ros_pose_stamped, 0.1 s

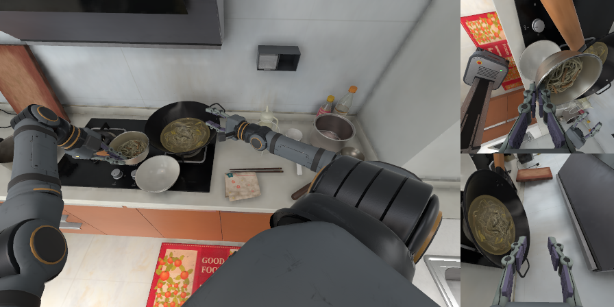R 583 -380 1073, 98 17 -14, 18 -26 95, 42. L 640 -36 1054, -9 -40 -91, 60 -75 28, 2. Camera 112 -53 1570, 46 -42 -79, -67 -74 0
right_pose: {position: {x: 0.5827, y: -0.3798, z: 1.0733}, orientation: {x: 0.565, y: 0.502, z: 0.557, w: 0.346}}
right_gripper: {position: 0.0420}
left_pose: {position: {x: 0.6398, y: -0.0364, z: 1.0544}, orientation: {x: 0.930, y: 0.299, z: -0.107, w: 0.183}}
left_gripper: {position: 0.0024}

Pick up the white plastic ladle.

right_pose: {position: {x: 0.5757, y: -0.3948, z: 1.0706}, orientation: {x: 0.573, y: 0.475, z: 0.565, w: 0.355}}
left_pose: {position: {x: 0.6400, y: -0.0369, z: 1.0552}, orientation: {x: 0.930, y: 0.299, z: -0.106, w: 0.185}}
left_gripper: {position: 0.0000}
